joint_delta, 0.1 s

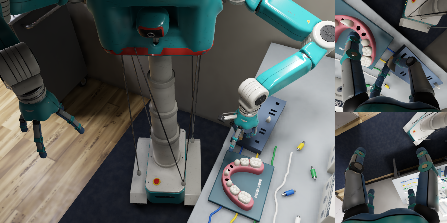R joints 101 48 -88 69 -70 89 131, 556 -218 405, 0 0 -100, 0 100 0, 126, tips 0 -73 123, 72 0 123, 0 72 123, -72 0 123. L joints 37 66 -59 118 -115 79 -64, 349 317 123, 0 0 -100, -53 -85 0, 12, tips 0 13 122, 83 0 118, 0 -12 122, -81 0 119. Torso joints 637. Base. Camera 982 115 988, -64 -6 -76, -5 100 -3

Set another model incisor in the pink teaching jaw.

R500500500499500500499500m500500500 L554430494406512520465488t500495498i499500501m500506497r500500500 B500500500
